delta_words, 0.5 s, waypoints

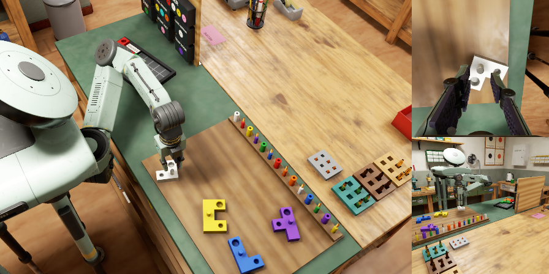R -64 1092 691, 0 100 1, -88 0 -47, 31. Base. Camera 2079, 3 81 59, 100 -4 0

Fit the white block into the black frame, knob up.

R right 1 down 13 near 3 tipnear 1 ccw 1 close 4 B500500500
